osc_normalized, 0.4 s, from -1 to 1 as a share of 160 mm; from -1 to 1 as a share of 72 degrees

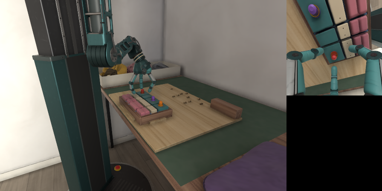R 100 247 79, -1 -1 -100, -100 -8 1, 72, tips 0 -41 148, 45 26 150, -35 20 147. Base. Camera 488 -470 374, -44 82 -37, 89 46 -2

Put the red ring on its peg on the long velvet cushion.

[0.085, -0.084, 0.278, 0.000, 0.000, 0.000, 0.12, 0.000, 0.009, -0.011, -0.073, -0.042, -0.022, 0.000, 0.000, 0.000, 0.000, 0.000, 0.000]
